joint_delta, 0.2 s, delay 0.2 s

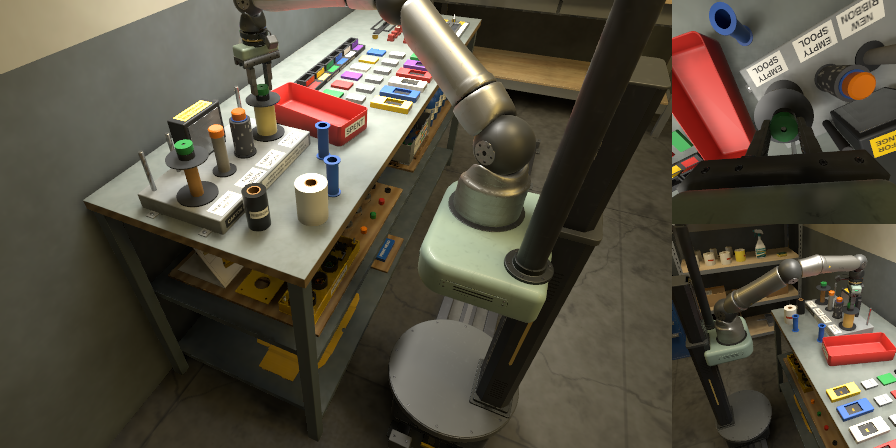R joints 33 54 51 59 -40 82 -148, 686 -111 1044, 0 0 -100, 38 92 0, 36. Torso joints 536. Base. Camera 21 812 1546, 32 -67 -67, -91 -42 -1

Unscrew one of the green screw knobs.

R500498498502502499510514 B500500500
